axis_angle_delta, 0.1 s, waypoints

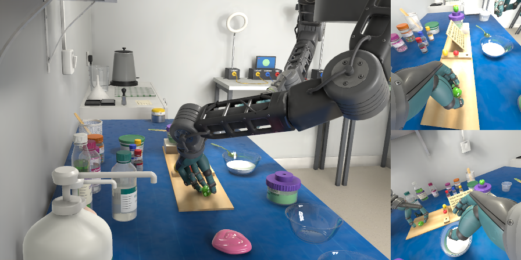R 237 -152 142, 35 68 -65, 88 -47 -2, 45, tips 15 17 124, 23 77 125, 6 77 125, -10 40 66. L 397 63 30, -47 3 -88, -37 90 23, 38, tips 15 -20 124, 24 -73 125, 6 -74 126, -10 -40 66. Base. Camera 584 1011 433, -15 -96 -25, -99 15 3

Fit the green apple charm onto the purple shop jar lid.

right position: 0.6 0.9 0.0; gripper: 4.5; thumb: 0.0 0.0 0.0; index: 0.0 0.0 0.0; middle: 0.0 0.0 0.0; ring: 0.0 0.0 0.0
left position: 0.5 0.0 1.9; gripper: 3.8; thumb: 0.0 0.1 0.0; index: 0.0 0.0 0.0; middle: 0.0 0.0 0.0; ring: 0.0 0.0 -0.1
base: 0.0 0.0 0.0
